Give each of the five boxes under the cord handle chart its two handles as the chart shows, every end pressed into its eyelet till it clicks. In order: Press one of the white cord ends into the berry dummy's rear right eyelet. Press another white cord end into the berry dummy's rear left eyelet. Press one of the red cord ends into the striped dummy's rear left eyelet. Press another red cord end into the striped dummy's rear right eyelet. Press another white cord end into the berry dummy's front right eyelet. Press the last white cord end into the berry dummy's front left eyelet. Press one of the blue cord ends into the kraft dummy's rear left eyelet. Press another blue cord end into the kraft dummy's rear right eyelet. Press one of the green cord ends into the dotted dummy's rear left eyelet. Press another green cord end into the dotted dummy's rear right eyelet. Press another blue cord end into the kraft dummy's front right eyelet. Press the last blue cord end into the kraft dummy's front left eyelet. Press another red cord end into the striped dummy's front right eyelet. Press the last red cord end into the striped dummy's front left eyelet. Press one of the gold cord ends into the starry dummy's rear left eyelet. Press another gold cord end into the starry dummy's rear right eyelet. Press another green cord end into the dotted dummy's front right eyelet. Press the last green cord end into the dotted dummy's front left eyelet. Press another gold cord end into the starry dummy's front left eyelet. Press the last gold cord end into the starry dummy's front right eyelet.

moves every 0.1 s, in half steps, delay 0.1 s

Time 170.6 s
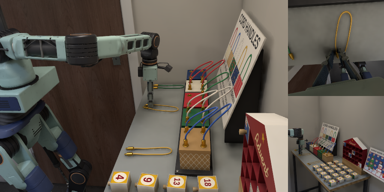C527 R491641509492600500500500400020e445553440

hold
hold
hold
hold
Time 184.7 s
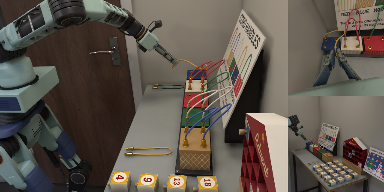C527 R526599525575567505506500400010e443524446

R584498503499520450500
R582510501499520450500
R574528502497520450500
R564548500495520452500
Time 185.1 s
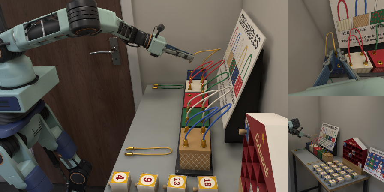C527 R543599526593536492492500400010e452540459

R538558502494516458500
R514558501494514468500
R500546498495508482500
R498536498
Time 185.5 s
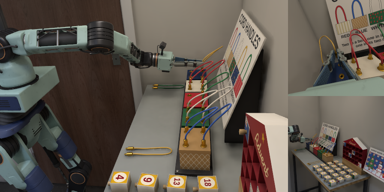C527 R550610527598509481481501402010e456557472

R500522498
R500514498500500500500
R500506500
hold
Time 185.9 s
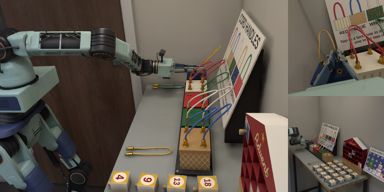C527 R550614526598507481481500402010e455560472

R500502500
hold
hold
hold
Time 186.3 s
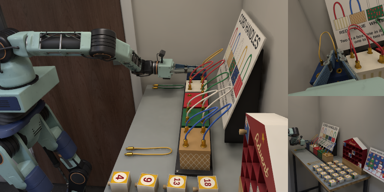C527 R550615526598507481481500402010e456560472

hold
hold
hold
hold
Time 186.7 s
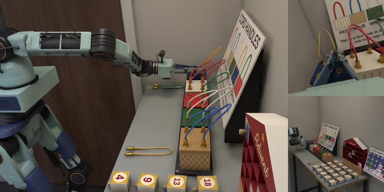C527 R550615526598507481481500402010e456560472

hold
hold
hold
hold
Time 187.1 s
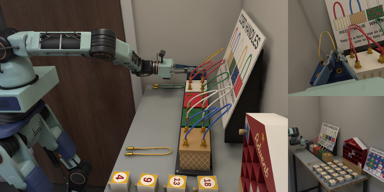C527 R550615526598507481481500402010e456560472

R500502500
R500504500
R500508500
R500512500
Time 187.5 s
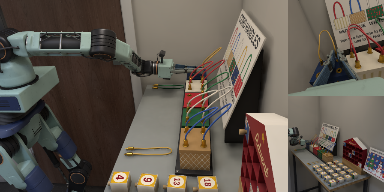C527 R550615526598507481481500402010e456560473

R500516500
R500518500
R500518500
R500516500
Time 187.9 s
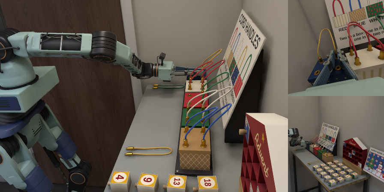C527 R550618526598507481481500402010e455563474

R500520500
R500524500
hold
hold
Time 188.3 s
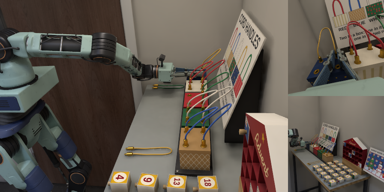C527 R550619526598504481481500402010e455564474

hold
R500514498
R500506498
R500502498
R500498498
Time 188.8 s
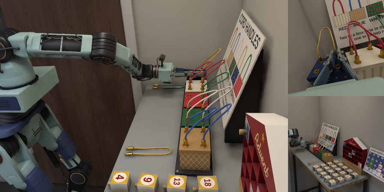C527 R550619526598506481481500402010e455563474

R500496498
hold
hold
R500500498
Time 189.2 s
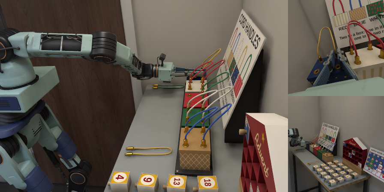C527 R550619526598507481481500402010e455562473

R500502498500502500510
hold
R500504500
hold
hold
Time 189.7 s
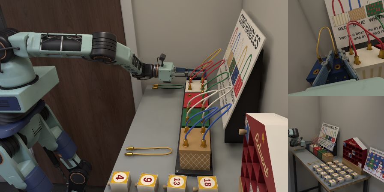C527 R550619526598507480480500402021e455563474

hold
R482496503502500502500
R462492506502498508500
R450486509505494522500
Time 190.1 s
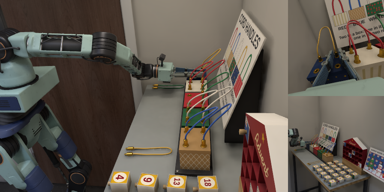C527 R547619527598509480480500402021e455561472

R445482511510492538500
R437480511513488545500
R433482516513486549500
R433488520515488551500
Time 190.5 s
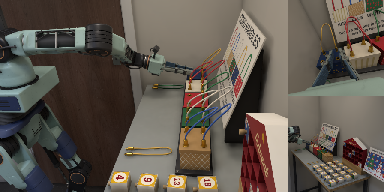C527 R535615529592536489487503401020e453548459

R437494525515490551500
R438502531515492551500
R440508535513496553500
R444512539511498553500
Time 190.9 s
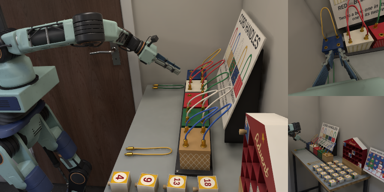C527 R521615535573568500491510401021e450540453

R444514541509500554500e507504520
R446518539505502554500e514516535
R448524539501504554500e517520547
R452532537499504554500e519526561
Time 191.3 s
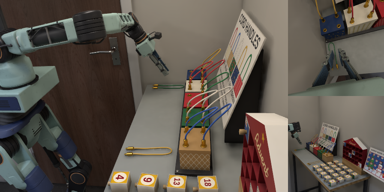C527 R509618543541591504485510402021e452542460

R456536534497502554500e518532565
R465534528497500546500e513534559
R473528522498500534500e511534551
R481522513499500524500
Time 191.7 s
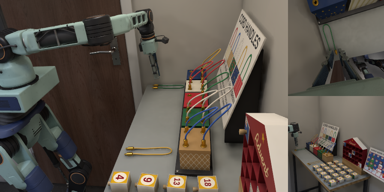C527 R501626550505600501481502402021e456549473

R486516509499500516500
R492510504501500510500
R496506502500500506500
R498502500
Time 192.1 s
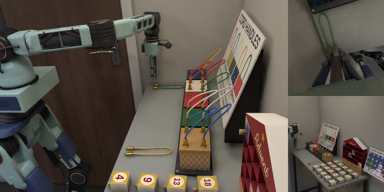C527 R498629552494600501481500402021e456552476

hold
hold
hold
R508510500
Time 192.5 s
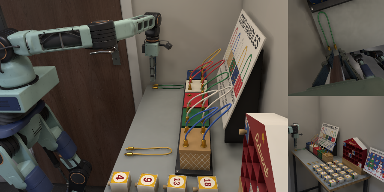C527 R498629552493600501481500402021e456552477

R514522499
R518534497500498500500
R518540497
R514540499
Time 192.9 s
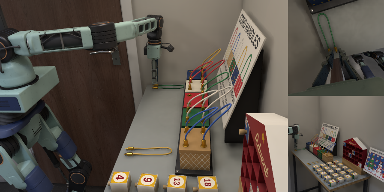C527 R501634551493600501482500402021e456555479

R506534500
R500524500
R500514500
R500506500
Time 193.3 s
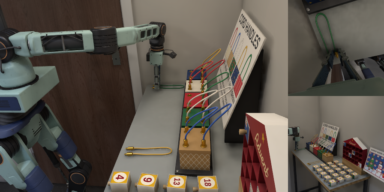C527 R502641551493600501482500402021e456558480

R500504500
hold
R500504500500500500490
R500504500500500500490
R500504500500500500490
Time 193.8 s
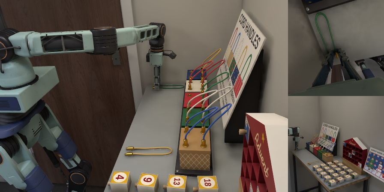C527 R502641551493600501482500402017e456558480

R500502502500498500488
hold
hold
hold
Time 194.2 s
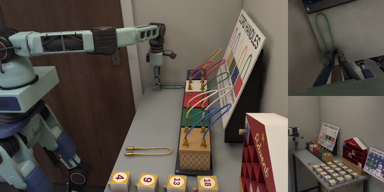C527 R502641551494600501483500401011e456558480

hold
hold
hold
R502484496500500498500
R503462490500502492500
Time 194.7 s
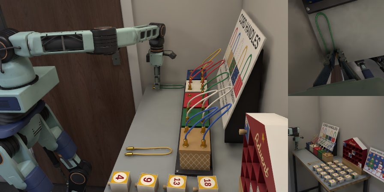C527 R502640551494600501483500401010e456557479

R505430482497502478500e498454460
R503410474494500468500e493436448
R502400462492500462500e487422443
R501406448492500460500
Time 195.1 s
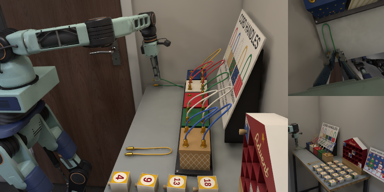C527 R503622545517599497482500402010e454544468

R498420430492502460500
R493438412492502460500e461436416
R488464398492500460500e455452410
R486480391492500460500e451464413
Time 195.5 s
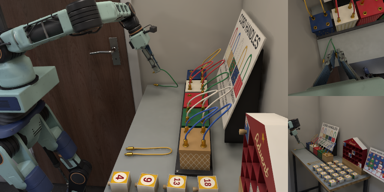C527 R501608527546588492482500402010e446530450

R484488389492502458500e447470415
R482492387492502458500e446478421
R484494389492502460500e446488427
R488494388492502460500e446498431
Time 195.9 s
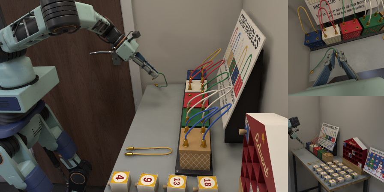C527 R498606503571569487481501402010e434525431

R502494392492502458500e450510437
R522492395492502456500e455522444
R551494409492502458500
R576498422492502458500
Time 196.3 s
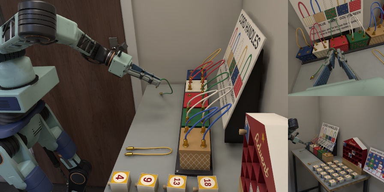C527 R502605480588543483481500402010e424529419

R591500437492502456500
R595504449492502456500
R580520466492500464500
R555534477494500472500
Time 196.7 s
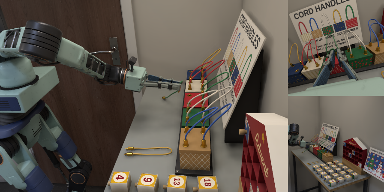C527 R521607468597515480480500402010e427543418

R529538488497500484500
R510530497498500494500
R502520502
R502512502
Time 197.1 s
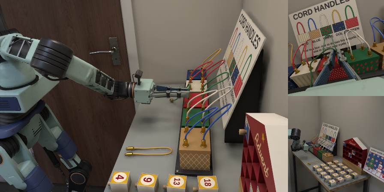C527 R524613467598506480480500402010e430552419

hold
R500502500
hold
hold
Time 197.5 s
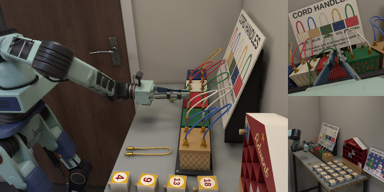C527 R524614467598507480480500402010e430553419

hold
hold
hold
hold
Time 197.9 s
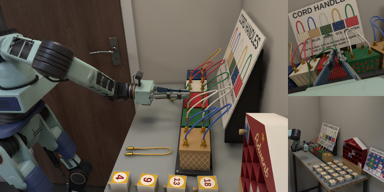C527 R524614467598507480480500402010e430553419

hold
hold
hold
hold
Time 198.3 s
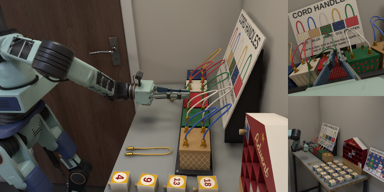C527 R524614467598507480480500402010e430553419

R500504498
R500508498
R500512500
R500516500
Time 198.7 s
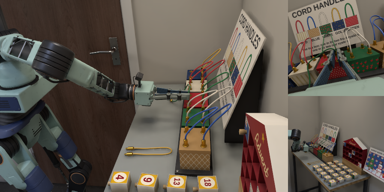C527 R524616467598507480480500402010e430554420

R502518500
R502516500
R500516500
R498516500
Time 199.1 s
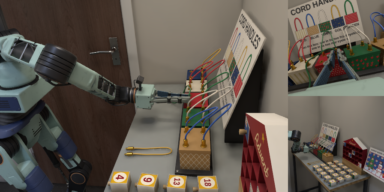C527 R525619467598506480480500402010e430557420

R500518500
R500522500
hold
R500522498
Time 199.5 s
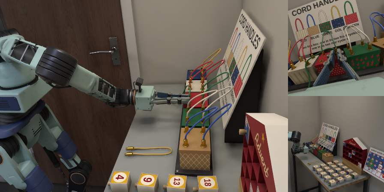C527 R524619467598504480480500402010e431558421

hold
hold
R500514498
R500506498
R500500498
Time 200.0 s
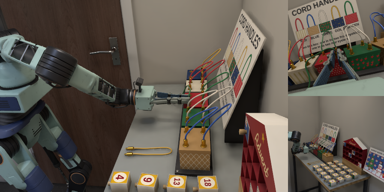C527 R525619467598505480480500402010e431558420

R500496498
hold
hold
R500500498
